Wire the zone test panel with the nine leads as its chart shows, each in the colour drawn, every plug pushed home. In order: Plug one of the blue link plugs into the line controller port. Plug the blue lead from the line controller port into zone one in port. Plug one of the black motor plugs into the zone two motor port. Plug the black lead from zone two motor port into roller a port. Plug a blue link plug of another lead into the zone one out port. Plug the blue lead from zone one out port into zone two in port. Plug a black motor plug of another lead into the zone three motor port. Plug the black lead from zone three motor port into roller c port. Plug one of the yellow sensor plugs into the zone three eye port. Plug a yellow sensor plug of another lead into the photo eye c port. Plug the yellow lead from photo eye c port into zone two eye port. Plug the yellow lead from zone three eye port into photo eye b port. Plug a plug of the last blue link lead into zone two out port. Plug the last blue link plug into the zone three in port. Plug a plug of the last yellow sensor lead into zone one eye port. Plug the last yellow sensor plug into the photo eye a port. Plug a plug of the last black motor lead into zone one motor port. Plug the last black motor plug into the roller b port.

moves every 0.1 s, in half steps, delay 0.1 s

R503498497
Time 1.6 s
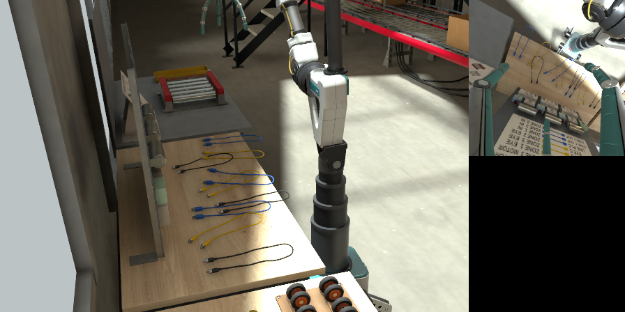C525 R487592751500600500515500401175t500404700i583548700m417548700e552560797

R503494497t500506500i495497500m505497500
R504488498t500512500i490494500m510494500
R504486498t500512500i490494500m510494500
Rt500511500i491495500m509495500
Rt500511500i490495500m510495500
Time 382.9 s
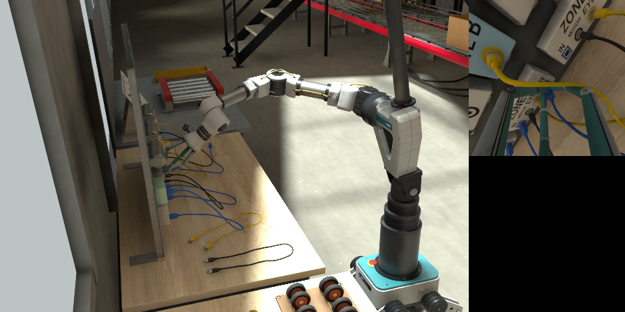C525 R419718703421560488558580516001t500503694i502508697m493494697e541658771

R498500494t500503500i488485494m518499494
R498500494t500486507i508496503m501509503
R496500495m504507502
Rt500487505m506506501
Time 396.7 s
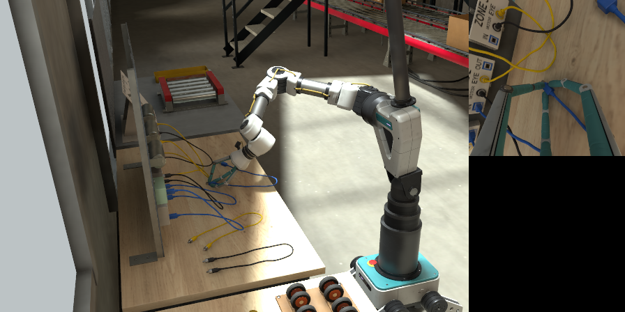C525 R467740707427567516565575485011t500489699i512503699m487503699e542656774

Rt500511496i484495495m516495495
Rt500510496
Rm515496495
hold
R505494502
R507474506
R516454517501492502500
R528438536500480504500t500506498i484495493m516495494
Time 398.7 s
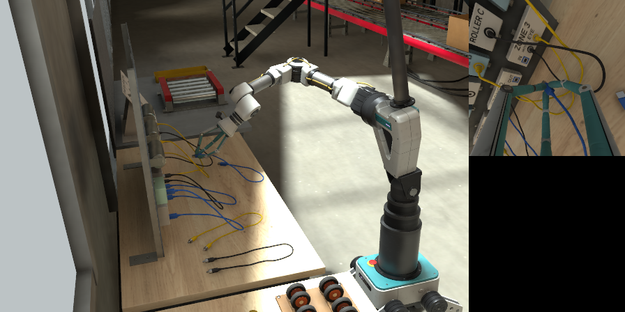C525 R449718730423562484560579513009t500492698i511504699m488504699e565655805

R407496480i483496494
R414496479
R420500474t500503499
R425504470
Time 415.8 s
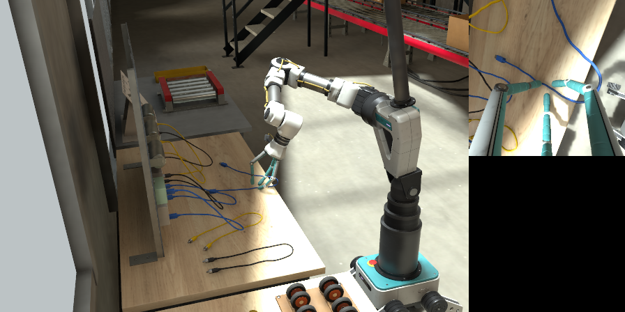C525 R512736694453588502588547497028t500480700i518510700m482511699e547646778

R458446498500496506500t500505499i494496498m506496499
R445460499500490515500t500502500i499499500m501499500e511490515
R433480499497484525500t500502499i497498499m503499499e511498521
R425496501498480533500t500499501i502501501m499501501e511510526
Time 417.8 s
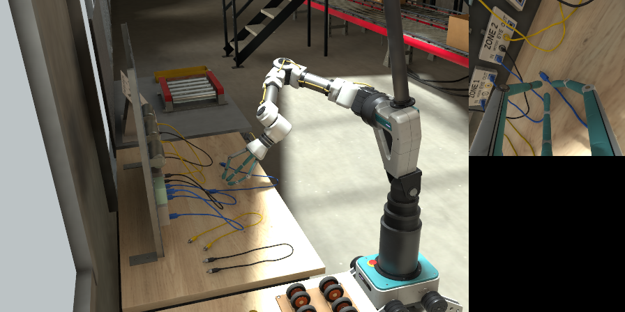C525 R482730693427567487566574512022t500483700i515509699m485509700e549650784

R452530489500506500500
R462528492
R476528495
R488528496e492514490
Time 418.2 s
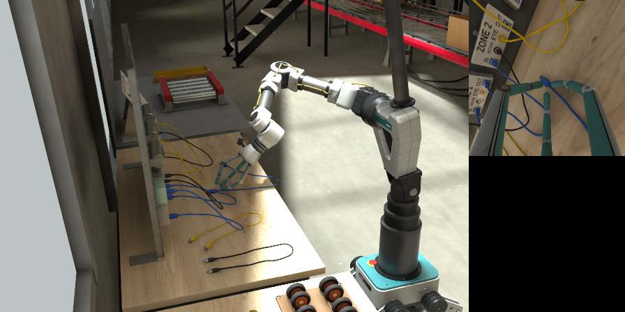C525 R474735692427567489567574510020t500484700i515509699m486508700e546653780

R497528497t500504500i498499500m503498500e493514494
R499520498t500506500i496497500m505497500e496510495
R501512497t500506500i496498500
R502508499t500506499i496500500m505499500
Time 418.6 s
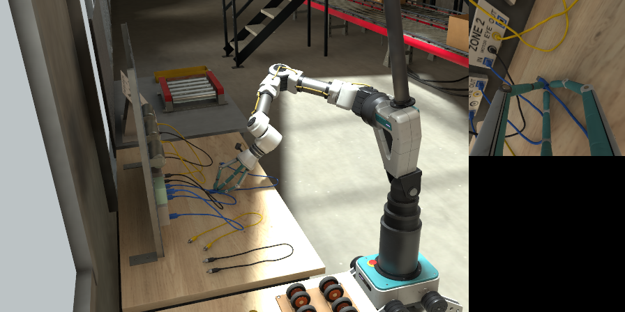C525 R473739691426567489566574510011t500488700i512504699m489504699e545655779

R504506498t500501499i496500500m505499500
Rm500502500
R504506500i496500501
R504506500t500501500
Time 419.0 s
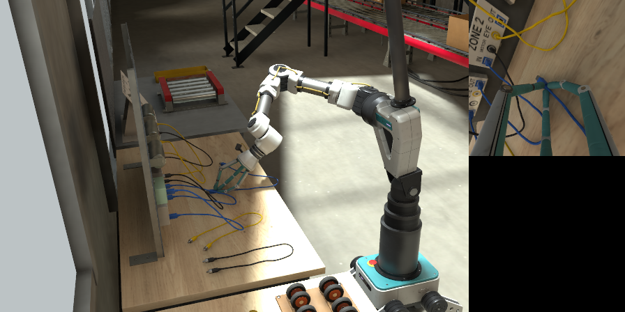C525 R473740691426567489566575509007t500488700i508503699m490502699e545655779

Rt500503499i498501500m504501500
Rt500507498i495499498m508499498
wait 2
R506486504
R511466511500502500500
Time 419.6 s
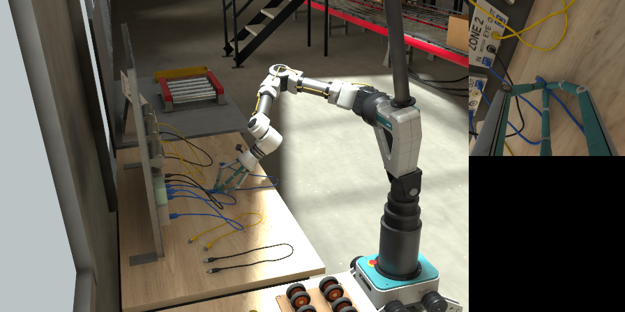C525 R473740691426567489566575509006t500487700i507502699m491502699e545655779

R521448530498502505500
R531436550498504512500e539484559
R536440567498504516500i494498498m507498498e551490576
R532446578498502516500e561496585
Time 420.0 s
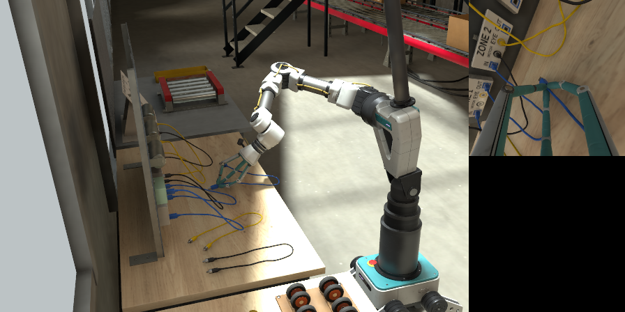C525 R476732697424564490564577508003t500493698i508503699m492503699e550652787

R519452588498498512500e575506593
R506454593500496506500e582512600
R492458596501494502500e587518596
R480462593501492502500e584522584
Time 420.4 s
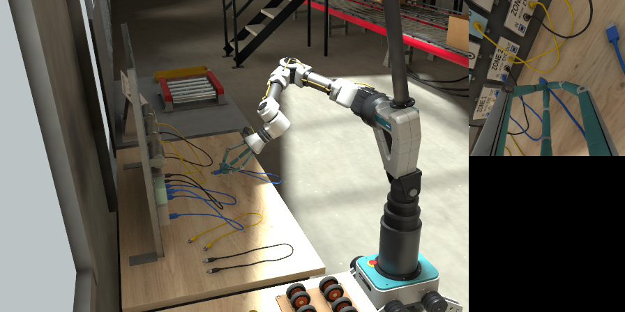C525 R478724711420559489559581508003t500493698i508503699m492503699e563653803

R457468580501492502500e567522563
R438472564501492502500e544514538
R418478542499494503500
R407484521499494503500
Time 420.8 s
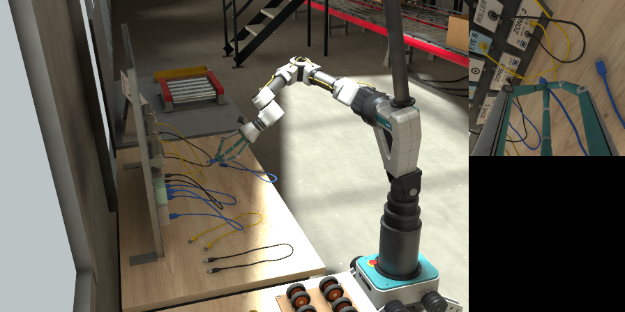C525 R471719724420559485558581511003t500493698i508503699m492503699e571656811

R401490506500496504500
R398492499500496504500e458490461
R400492493500496504500
R405494489
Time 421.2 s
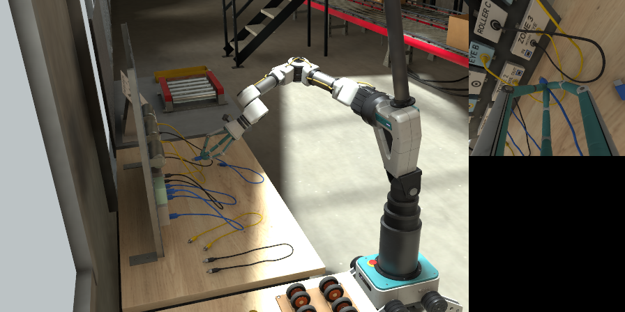C525 R454718726420557483556582512003t500493698i508503699m492503699e566654805

R411498484
R418500479
R426502472e451496444
R432502465e452498442
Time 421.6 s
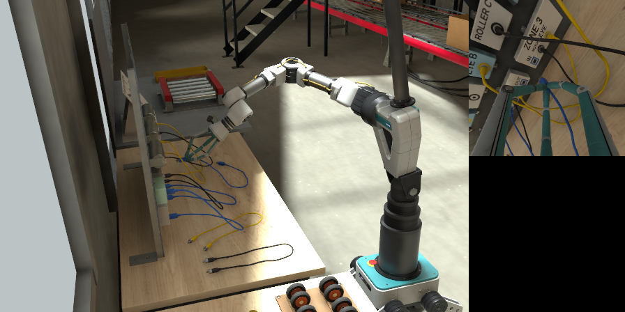C525 R439718723420557482556582512003t500493698i508503699m492503699e557653797

R450502456e454498441
R468502448e461500447
R488502444
R500502442
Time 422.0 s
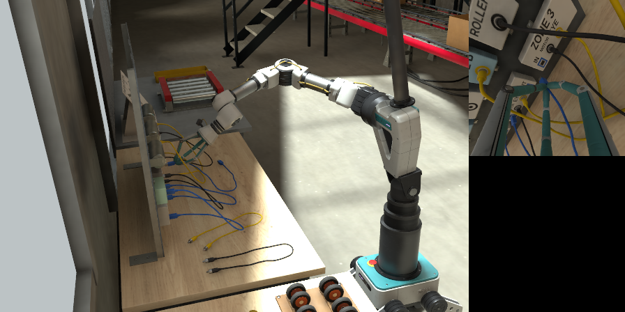C525 R430719716420557482555582512003t500493698i508503699m492503699e551652788

R511500442
R512500445
R510498461
R506498478
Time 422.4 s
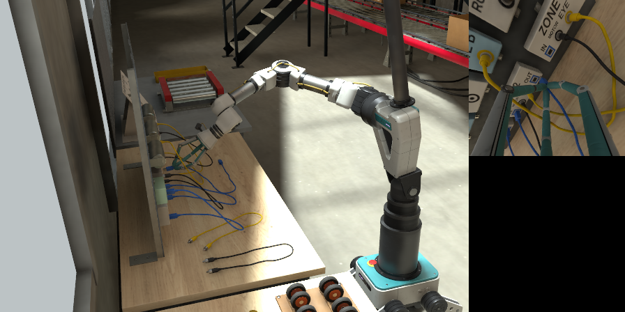C525 R431719707419556482555583512003t500493698i508503699m492503699e548652783

hold
hold
hold
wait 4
R499500498499500507500
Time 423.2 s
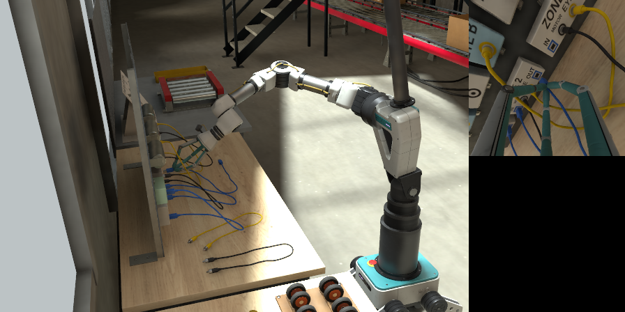C525 R431720706420556482555583512003t500493698i508503699m492503699e548652782

R495502498495500513500
R491504495492500516500
R491502495492500516500e497520503
R495500493
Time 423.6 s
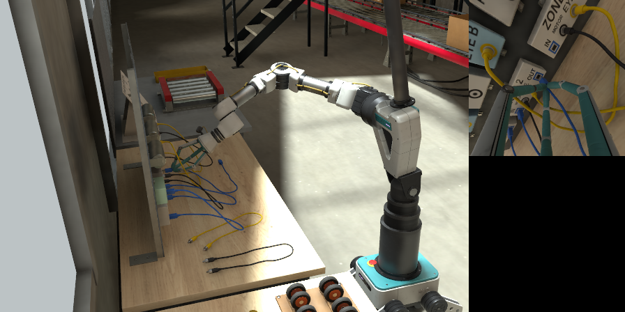C525 R429720705416550480549587509003t500493698i508503699m492503699e548655783

R498498496
R501496497499500503500
hold
hold
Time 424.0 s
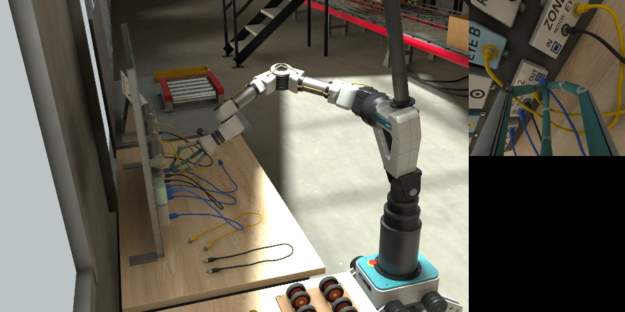C525 R429720705414547479547588508003t500493698i508503699m492503699e547655783

hold
hold
hold
hold
